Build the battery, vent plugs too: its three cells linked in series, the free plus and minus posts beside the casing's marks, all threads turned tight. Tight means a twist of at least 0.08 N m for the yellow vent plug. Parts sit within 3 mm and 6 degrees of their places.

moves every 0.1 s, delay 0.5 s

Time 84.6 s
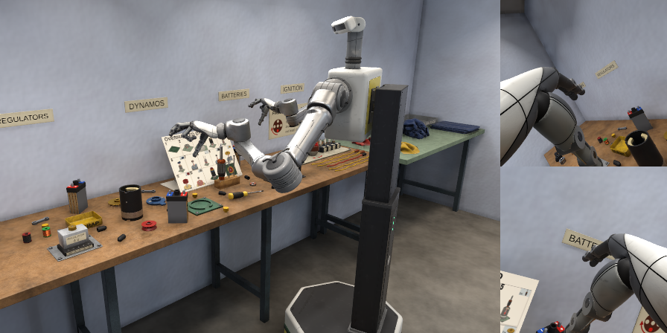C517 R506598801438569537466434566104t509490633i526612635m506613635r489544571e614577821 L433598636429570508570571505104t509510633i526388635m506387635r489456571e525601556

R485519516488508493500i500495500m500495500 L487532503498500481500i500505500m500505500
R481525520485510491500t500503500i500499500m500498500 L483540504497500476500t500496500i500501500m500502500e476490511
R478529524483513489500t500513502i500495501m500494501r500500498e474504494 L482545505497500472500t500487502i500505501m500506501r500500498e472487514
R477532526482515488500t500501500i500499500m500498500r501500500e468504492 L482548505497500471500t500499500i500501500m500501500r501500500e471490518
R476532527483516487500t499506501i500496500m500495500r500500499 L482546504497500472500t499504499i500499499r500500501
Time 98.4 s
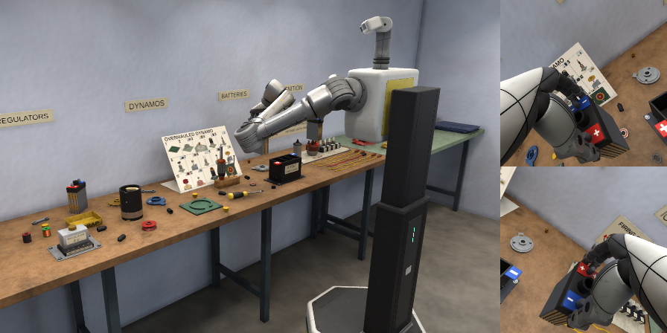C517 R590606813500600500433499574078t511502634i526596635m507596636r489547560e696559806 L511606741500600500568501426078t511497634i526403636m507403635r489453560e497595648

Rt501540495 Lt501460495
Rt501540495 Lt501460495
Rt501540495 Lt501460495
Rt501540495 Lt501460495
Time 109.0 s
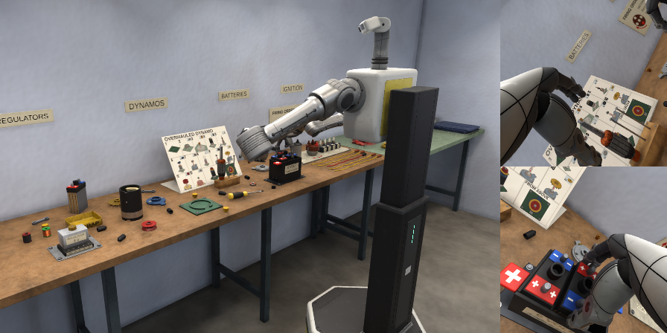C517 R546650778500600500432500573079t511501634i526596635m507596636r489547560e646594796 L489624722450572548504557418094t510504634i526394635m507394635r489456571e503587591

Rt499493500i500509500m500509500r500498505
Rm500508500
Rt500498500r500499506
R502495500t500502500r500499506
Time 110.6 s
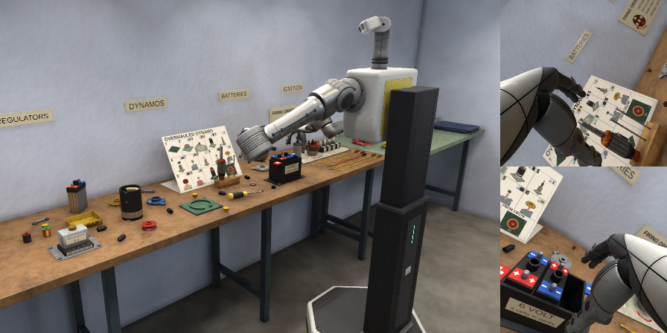C517 R563638777476596518443472577097t509495634i526607635m507608636r489543571e661597797 L489624722450572549504558418094t510504634i526394635m507394635r489456571e503587591

R510502498
R503500500
hold
hold
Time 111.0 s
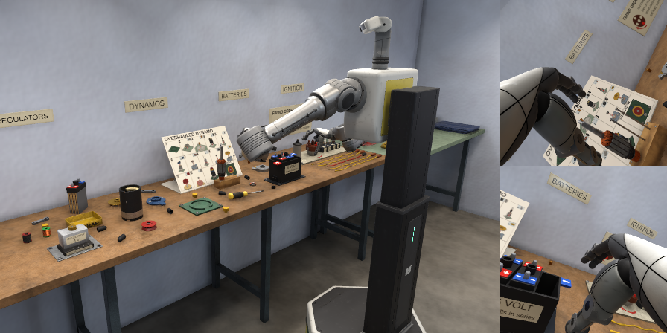C517 R581636776452581535462446575097t509495634i526607635m507608636r489543571e684604791 L489624722450572548504558418094t510504634i526394635m507394635r489456571e503587591

hold
hold
R501501500
hold
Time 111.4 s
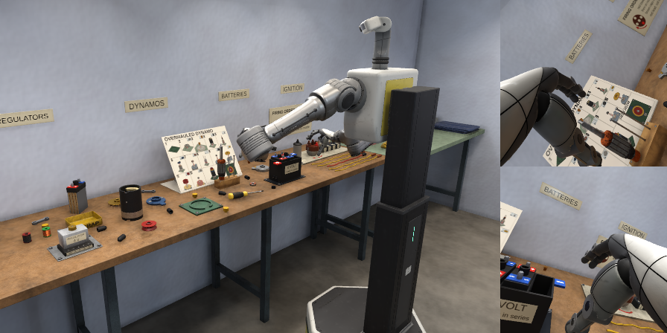C517 R585636776449577538466441574097t509495634i526607635m507608636r489543571e690605789 L489624722450572548504557418094t510504634i526394635m507394635r489456571e503587592

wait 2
Ri499501500m500499500
Rt500499500i497502500m499485498
Rt500497500i494503500m498455482
Rt499496499i492503499m499445457
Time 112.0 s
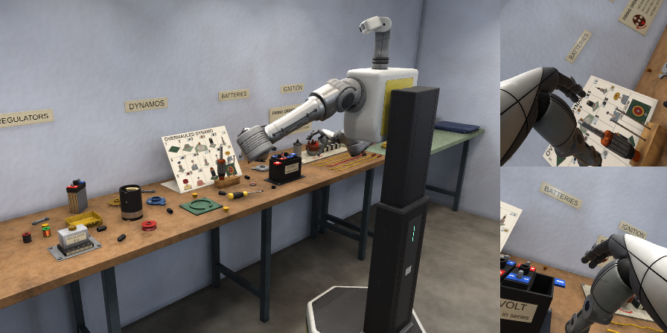C517 R585636776449577538466442574097t509495634i526607635m507608636r489543571e690605789 L489624722450572548504557418094t510504634i526394635m507394635r489456571e503587592

Ri494502499m501463452
Rm501487468
Rt500499500
Rm501499496
hold
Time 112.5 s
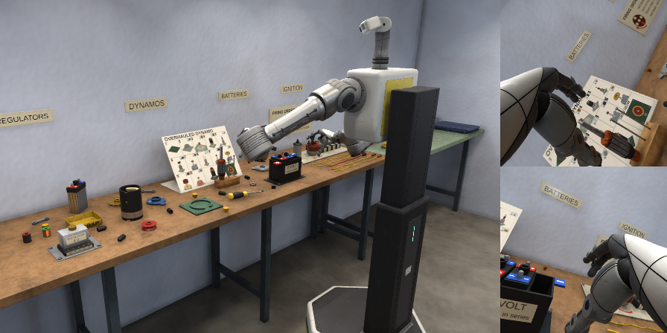C517 R585636776449577538466442574083t509492633i521611635m505572624r489543571e690605789 L489624722450572548504557418094t510504634i526394635m507394635r489456571e503587592

B500501500
Rm500500499 B501505500
B502511500
B504518500
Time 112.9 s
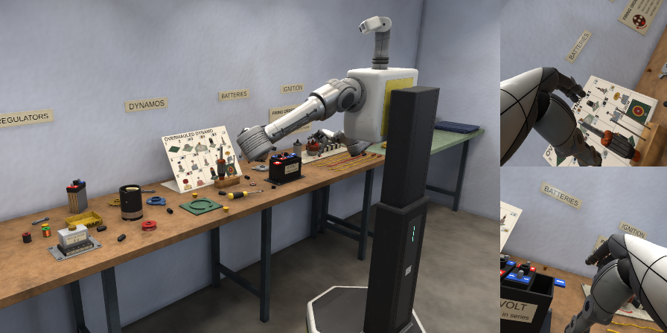C517 R585636776449577538466442574072t509490633i517610635m506547582r489543571e690605789 L489624722450572548504557418094t510504634i526394635m507394635r489456571e503587592

R498499498501500500500 B505525500
B507531500
B508536500
B509541500
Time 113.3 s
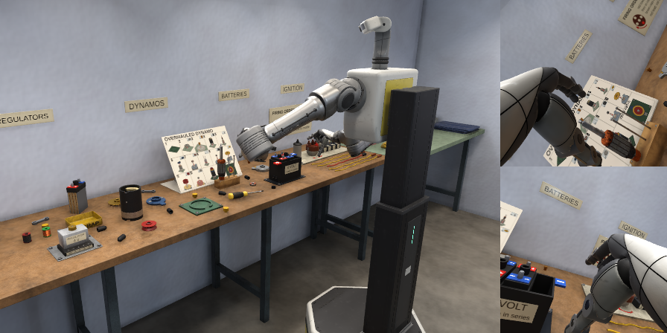C517 R584636776448577537466442574072t509490633i517610635m507547580r489543571e689605789 L488624722450572548504557418094t510504634i526394635m507394635r489456571e502587591

B510546500
B511551500
B512556500
B512560501
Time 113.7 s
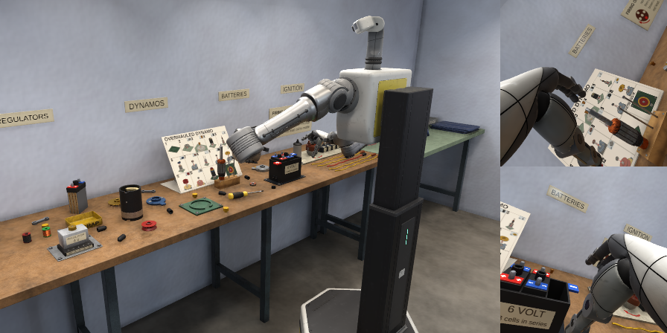C517 R574636770448577538466441573072t509490633i517610635m507547580r489543571e681605784 L478624716450572548504557418094t510504634i526394635m507394635r489456571e494587586

B513564501
B514566500
B515570500
B515572500
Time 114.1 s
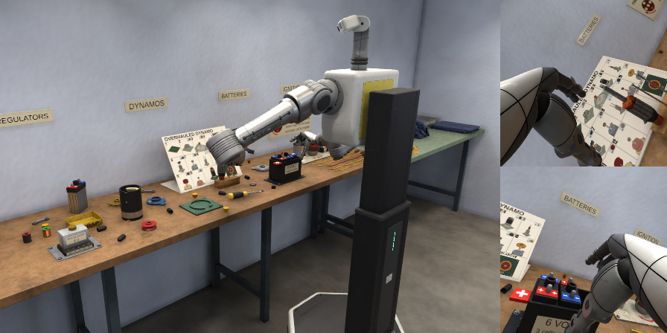C517 R557636760448577538466441573072t509490633i517610635m507547580r489543571e664605774 L461624706450572548504557418094t510504634i526394635m507394635r489456571e477587577

B516573500
B516574500
B516576501
B516576501
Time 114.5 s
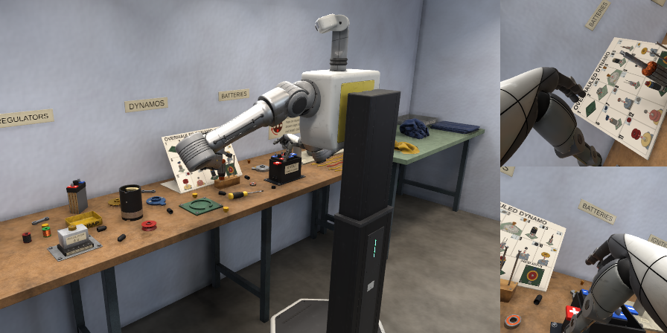C517 R533636746448577538466441573072t509490633i517610635m507547580r489543571e641605761 L437624691450572548504557418094t510504634i526394635m507394635r489456571e454587563

B516575500
B516574500
B515572500
B515570500
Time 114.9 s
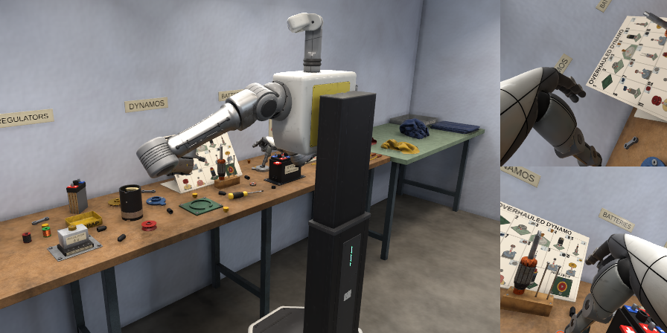C517 R506636730448577538466441573072t509490633i517610635m507547580r489543571e614605745 L410624675450572548504557418094t510504634i526394635m507394635r489456571e427587547

B514568500
B514565500
B513562500
B512557501
